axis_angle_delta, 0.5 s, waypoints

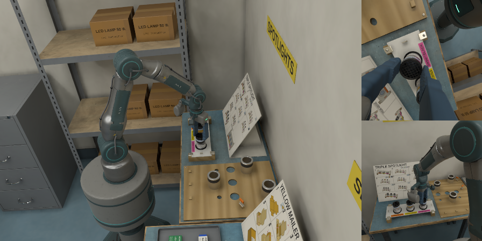R 435 154 109, -6 5 -100, -75 66 8, 48. Base. Camera 389 -1159 1183, -2 80 -60, 99 -5 -10

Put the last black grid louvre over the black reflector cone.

position: 0.0 0.1 -0.4; rotation: 0.36 -0.91 -0.19 0.1; gripper: 6.3
base: 0.0 0.0 0.0
